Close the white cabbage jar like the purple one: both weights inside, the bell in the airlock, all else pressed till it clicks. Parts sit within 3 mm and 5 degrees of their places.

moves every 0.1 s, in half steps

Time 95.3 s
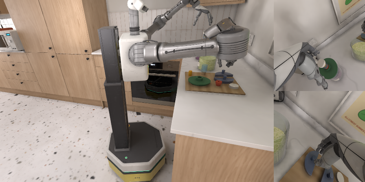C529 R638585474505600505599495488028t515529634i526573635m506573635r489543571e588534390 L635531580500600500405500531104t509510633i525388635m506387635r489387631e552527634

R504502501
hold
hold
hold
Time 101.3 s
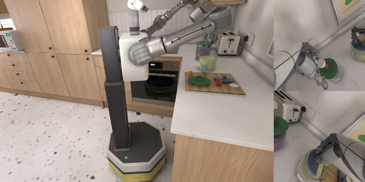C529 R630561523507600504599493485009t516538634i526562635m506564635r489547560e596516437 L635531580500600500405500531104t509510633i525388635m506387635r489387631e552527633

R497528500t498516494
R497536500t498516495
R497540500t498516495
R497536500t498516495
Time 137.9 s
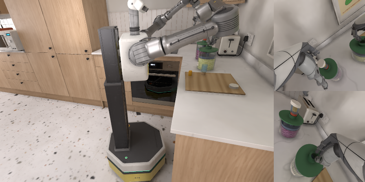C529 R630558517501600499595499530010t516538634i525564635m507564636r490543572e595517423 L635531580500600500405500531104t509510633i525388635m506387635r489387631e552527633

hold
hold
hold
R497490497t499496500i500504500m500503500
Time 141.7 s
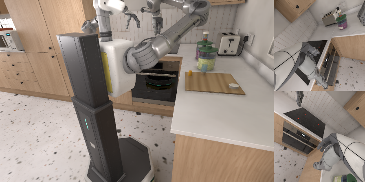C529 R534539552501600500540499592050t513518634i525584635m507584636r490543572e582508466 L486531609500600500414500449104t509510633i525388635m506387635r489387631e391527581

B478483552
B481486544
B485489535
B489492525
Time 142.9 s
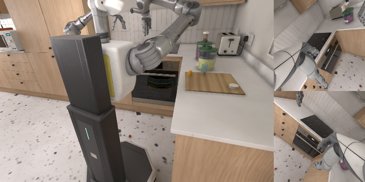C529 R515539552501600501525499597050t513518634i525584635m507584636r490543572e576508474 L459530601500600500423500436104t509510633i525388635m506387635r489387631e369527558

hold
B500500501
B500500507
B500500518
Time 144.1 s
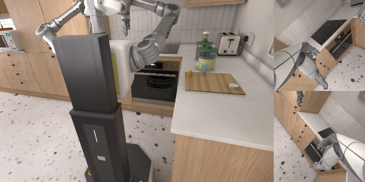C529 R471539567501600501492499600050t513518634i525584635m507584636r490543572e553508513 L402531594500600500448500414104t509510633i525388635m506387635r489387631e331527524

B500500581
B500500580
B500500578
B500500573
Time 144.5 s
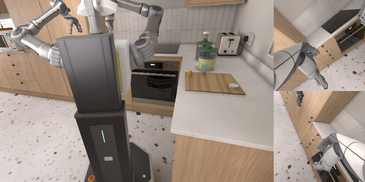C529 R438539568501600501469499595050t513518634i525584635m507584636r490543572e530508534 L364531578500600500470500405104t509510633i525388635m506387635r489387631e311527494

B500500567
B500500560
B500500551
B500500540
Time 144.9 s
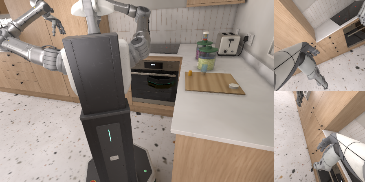C529 R413539563501600501453499588050t513518634i525584635m507584636r490543572e510508547 L338531561501600500487500401104t509510633i525388635m506387635r489387631e301527469

B500500529
B500500518
hold
hold
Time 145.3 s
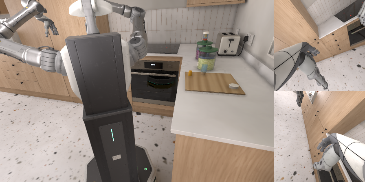C529 R405539561501600501447499585050t513518634i525584635m507584636r490543572e503508550 L330531554500600500493500400104t509510633i525388635m506387635r489387631e299527460

hold
R503498497
hold
hold
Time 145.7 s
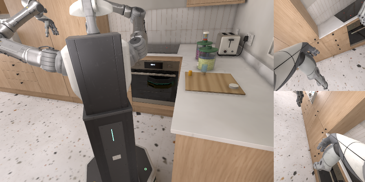C529 R405539561501600501448499585050t513518634i525584635m507584636r490543572e503508550 L331531554500600500493500400104t509510633i525388635m506387635r489387631e299527460

hold
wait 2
R503502497 L503502497
R503510497e499514501 L503508497e501512504
R501516499e499522501 L503516497e501522507
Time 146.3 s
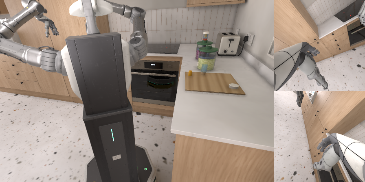C529 R405540561501600501448499585050t513518634i525584635m507584636r490543572e503509550 L331532554500600500493500400104t509510633i525388635m506387635r489387631e299528460

R503522500e499530501 L503522500e501528507
R503528500e499534501 L503528500e501532507
R504536499e499542501 L503534497e501540504
R503540497e499546501 L503540497e501544504
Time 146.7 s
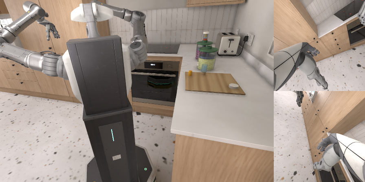C529 R405547561501600501448499585050t513518634i525584635m507584636r490543572e503516550 L331538554500600500493500400104t509510633i525388635m506387635r489387631e299534460

R503546497e499548501 L503546497e500548503
R503552497e499552504 L504552499e500550503
R504550499e499550504 L503548500e500550503
R501542499e499546501 L501540499e500544506
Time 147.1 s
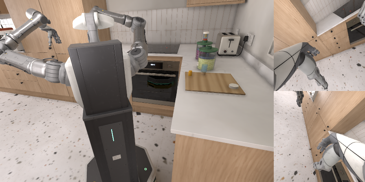C529 R405557561501600501448499585050t513518634i525584635m507584636r490543572e503525551 L331549554500600500493500400104t509510633i525388635m506387635r489387631e299544459

R501540499e499544501 L503540497e501544504
R503542497e499546501 L503540497e501544504
R504542499e499548501 L504542499e500546506
R503542500e499548501 L503540500e500546506
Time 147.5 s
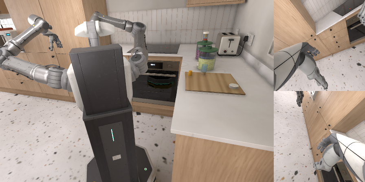C529 R405567561501600501448499585050t513518634i525584635m507584636r490543572e503534550 L331558554500600500493500400104t509510633i525388635m506387635r489387631e299553459

R501540499e497546500 L504538499e501544507
R503540497e497546500 L503540497e501546504
R503542497e499548501 L503542497e501548504
R504544499e499550501 L501544499e501548504
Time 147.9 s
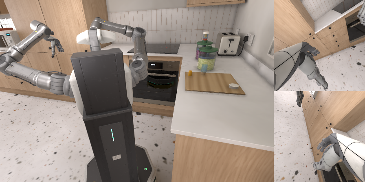C529 R405576561501600501448499585050t513518634i525584635m507584636r490543572e503544550 L331567554500600500493500400104t509510633i525388635m506387635r489387631e299563459

R503546500e497550503 L501546499e500550506
R503540500e499546501 L501540499e500546506
R501540499e499544501 L504540499e501544504
R503540497e499546501 L504540499e501542504
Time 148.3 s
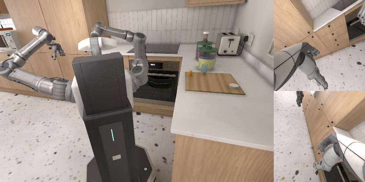C529 R405585561501600501448499585050t513518634i525584635m507584636r490543572e503553550 L331576554500600500493500400104t509510633i525388635m506387635r489387631e299572459

R503542497e499546501 L503540497e501544504
R501540499e499544501 L501538499e501544504
R501538499e499544501 L501538499e501544504
R503542497e499546501 L501542499e501544504
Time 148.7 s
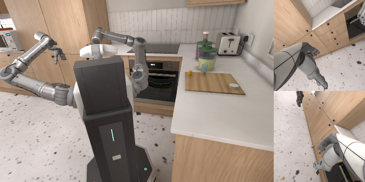C529 R405594561501600501448499585050t513518634i525584635m507584636r490543572e503562550 L331585554500600500493500400104t509510633i525388635m506387635r489387631e299581459

R504542499e499548501 L504540499e501546504
R503544500e499548501 L504542499e500548506
R501540499e499546501 L504540499e500546506
R501540499e499544501 L501540499e501544504
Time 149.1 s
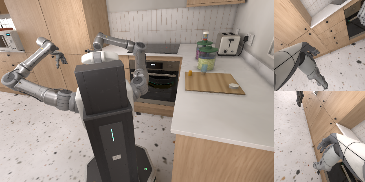C529 R405603561501600501448499585050t513518634i525584635m507584636r490543572e503571550 L331595554500600500493500400104t509510633i525388635m506387635r489387631e299590460

R503540497e499546501 L501540499e501544504
R504542499e499548501 L501542499e500546503
R501542499e499548501 L501542499e501546504
R501542499e499546501 L503540497e501546504
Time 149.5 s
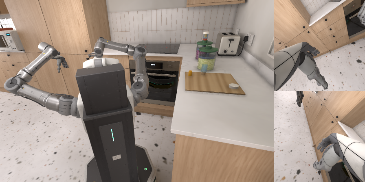C529 R405612561501600501448499585050t513518634i525584635m507584636r490543572e503580550 L331604554500600500493500400104t509510633i525388635m506387635r489387631e299599459

R501540499e499546501 L503538497e501544504
R503542500e499546501 L503540497e501546504
R503544500e499548501 L501542499e501546504
R501544499e499548501 L503546500e501548504
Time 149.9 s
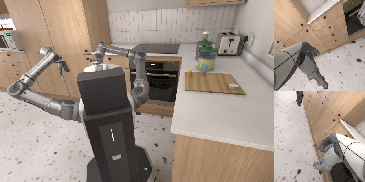C529 R405621561501600501448499585050t513518634i525584635m507584636r490543572e503590550 L331613554500600500493500400104t509510633i525388635m506387635r489387631e299608459

R503544497e499548501 L503544500e501548504
R503544497e499548501 L501544499e501548504
R501544499e499548501 L501542499e500546503
R501542499e499548501 L501540499e501546504
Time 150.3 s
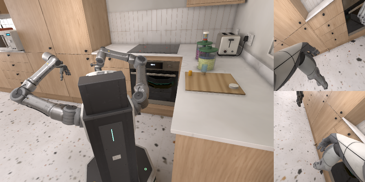C529 R405631561501600501448499585050t513518634i525584635m507584636r490543572e503599550 L331623554500600500493500400104t509510633i525388635m506387635r489387631e299618459

R501536499e497546500 L501534499e503544506
R503528500e497542500 L504528499e503540509
R501522499e497530500 L504522499e501530507
R503516497e499520501 L501516499e501520504
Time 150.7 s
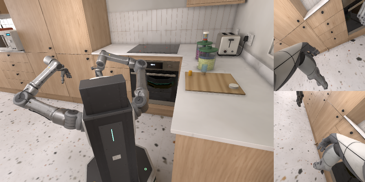C529 R405638561501600501448499585050t513518634i525584635m507584636r490543572e503607550 L331629554500600500493500400104t509510633i525388635m506387635r489387631e299626460

R503510497e499514501 L501510499e500512503
hold
hold
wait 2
Rt500499500i500501500
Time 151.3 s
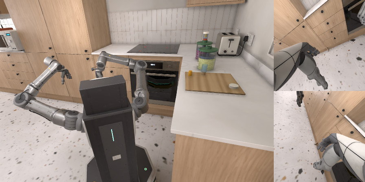C529 R405639561501600501448499585050t513518634i525584635m507584636r490543572e503608550 L331631554500600500493500400104t509510633i525388635m506387635r489387631e299627460

Rt499495500i499506501m499493497 L501498499
Rt498486501i496516502m499476483
Rt496478500i494523500m499465462
Rt496477498i493521497m500473454
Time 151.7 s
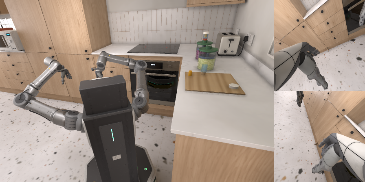C529 R405639561501600501448499585062t510500635i521604637m505553608r490543572e503608550 L331631554500600500493500400104t509510633i525388635m506387635r489387631e299627460

Ri495513497m501488464
Ri497506498m501498485
Rm501499493
hold
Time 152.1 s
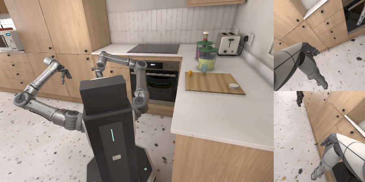C529 R405639561501600501448499585073t509490633i517610635m507547582r490543572e503608550 L331631554500600500493500400104t509510633i525388635m506387635r489387631e299627460

R501500499t501505501i500498501m500500497
R504508499t501509501i499496500
R507520499501502499500t502511501i500493500
R511538500501504496500t502511500i500491500
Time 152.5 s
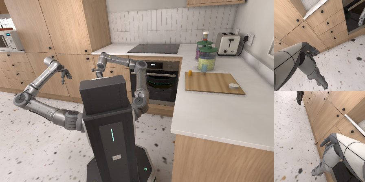C529 R406642561501600502448499586059t510500634i516604635m507547580r490543572e503609551 L331631554500600500493500400104t509510633i525388635m506387635r489387631e299627460

R516554502501504496500t502510500i500490500
R524574502502506493500t502510500i500490500
R530588502503508492500t502511500i500489500
R534598501503510489500t502509500i500489500
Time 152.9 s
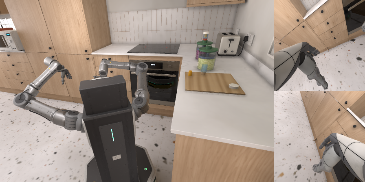C529 R411659561507600503453500588040t512513634i517591635m507547580r490543572e505614553 L331631554500600500493500400104t509510633i525388635m506387635r489387631e299627460

R537602501503510489500t501503500i500495500
R538602502503512489500t500502500i499496500
R540602504503512486500t500504500i500494500r500500499
R541602502503512486500t500497500i500499500r500501500
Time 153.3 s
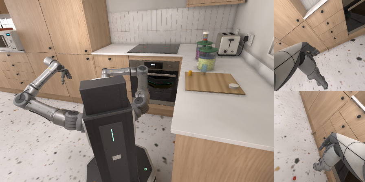C529 R419681562516599504460503592032t513517634i516583635m507547580r490543571e506622555 L331631554500600500493500400104t509510633i525388635m506387635r489387631e299627460

R541602502504512487500t500499500i500499500
R544602502504512487500t500499500i500502500
R544602502503514486500t500502500
R542600504505514485500
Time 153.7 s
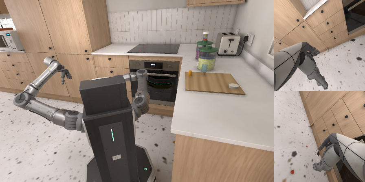C529 R429703563526596504470504595034t513516634i516585635m507547580r490544572e506631558 L331631554500600500493500400104t509510633i525388635m506387635r489387631e299627460

R542600504505512485500
R544602502503512486500
R545602504504512487500
R542602504506512486500
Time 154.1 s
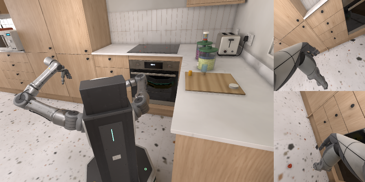C529 R438724564536593504479504598033t513517634i516585635m507547580r490544572e503642559 L331631554500600500493500400104t509510633i525388635m506387635r489387631e299627460

R540602504504512487500
R540602504504512487500
R540604504504512487500
R537604503504512487500e487580496
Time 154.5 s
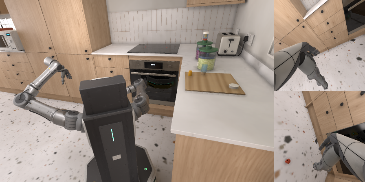C529 R447746564546589503488503599033t513517634i516585635m507547580r490544572e500656560 L331631554500600500493500400104t509510633i525388635m506387635r489387631e299627460

R535604502503512489500e490580493
R534606503504510490500
R531606503503508492500
R530606502503508492500
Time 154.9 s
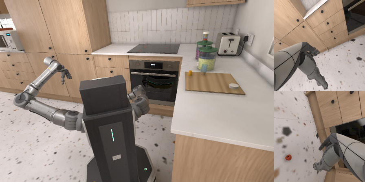C529 R454769565553585501496502600033t513517634i516585635m507547580r490544572e497672558 L331631554500600500493500400104t509510633i525388635m506387635r489387631e299627460

R525606500504506493500
R520608500503506494500
R516610502501504496500e484582469
R511606500501502499500e484582466
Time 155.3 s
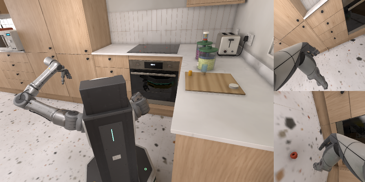C529 R458792565557582500500501600033t513517634i516585635m507547580r490544572e493688552 L331631554500600500493500400104t509510633i525388635m506387635r489387631e299627460

R506602500e479574464
R503590500501500501500e479564464
R500576500e479552467
R500560500e474536475
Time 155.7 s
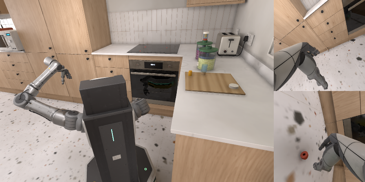C529 R458810565557582499501500600033t513517634i516585635m507547580r490544572e488702545 L331631554500600500493500400104t509510633i525388635m506387635r489387631e299627460

R499544501e472522483
R500528500e480514488
R500516500
R499506499
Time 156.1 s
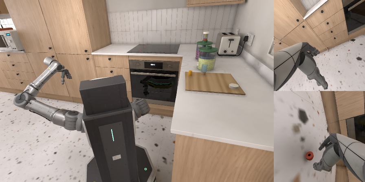C529 R458816565557582500500500600033t513517634i516585635m507547580r490544572e484705542 L331631554500600500493500400104t509510633i525388635m506387635r489387631e299627460

hold
hold
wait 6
R499500501
hold
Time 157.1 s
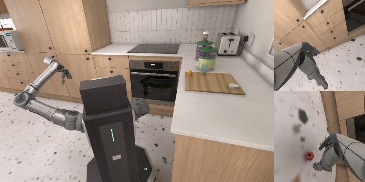C529 R458816565557582500500500600033t513517634i516585635m507547580r490544572e484705542 L331631554500600500493500400104t509510633i525388635m506387635r489387631e299627460

hold
R499498499
hold
R500498500
R500500500500498500500
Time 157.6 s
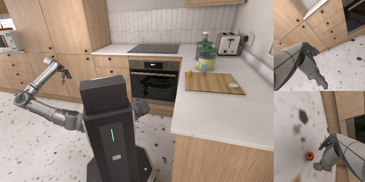C529 R458816565557582500500500600033t513517634i516585635m507547580r490544572e484705542 L331631554500600500493500400104t509510633i525388635m506387635r489387631e299627460

R501504499500496500500
R500514497501494501500
R500524494500492503500e482508490
R499532496500492503500e476510487
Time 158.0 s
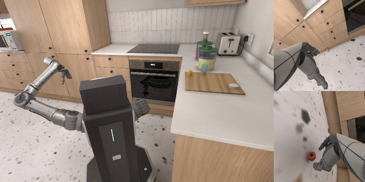C529 R458819565556583502496500600033t513517634i516585635m507547580r490544572e483706541 L331631554500600500493500400104t509510633i525388635m506387635r489387631e299627460

R499532499
R501526499500500500500
R500516500
hold
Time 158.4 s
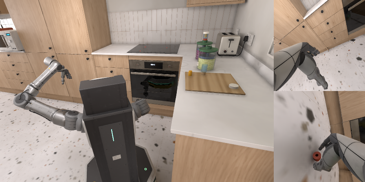C529 R458825565556583503495500600033t513517634i516585635m507547580r490544572e480710538 L331631554500600500493500400104t509510633i525388635m506387635r489387631e299627460

R500502500
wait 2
Ri500499500
Rt501503500i500496500
Rt501506500i500492500
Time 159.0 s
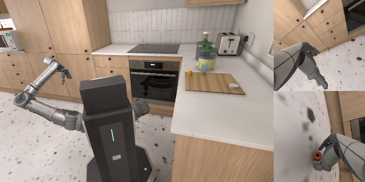C529 R458825565556583503495500600031t513518634i516583636m507547580r490544572e480710538 L331631554500600500493500400104t509510633i525388635m506387635r489387631e299627460

Rt502509500i500490500
Rt502510500i500489500
Rt502509500i500495500
Rt501502500i500494500
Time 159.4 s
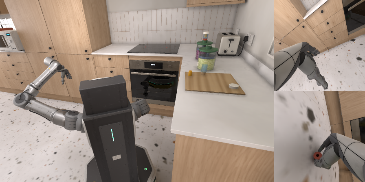C529 R458825565556583503495500600017t515528634i516574636m507547580r490544572e480710538 L331631554500600500493500400104t509510633i525388635m506387635r489387631e299627460

Rt500499500i500497499
Rt500505498i501490497m500500498r500500498
Rt501514497i502485496m500500496r500500497
Rt501518496i502485496r500500497
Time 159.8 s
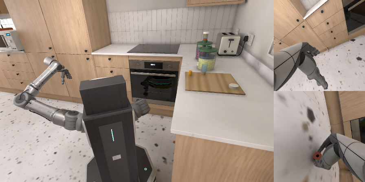C529 R458825565556583503495500600016t515527634i517570635m507547578r490544569e480710538 L331631554500600500493500400104t509510633i525388635m506387635r489387631e299627460

Rt501518496m500500497r500500497
Rt501518495i502484495m500500497r500500497
Rt501517495m500500497r500500497
Rt501517495m500500497r500500497
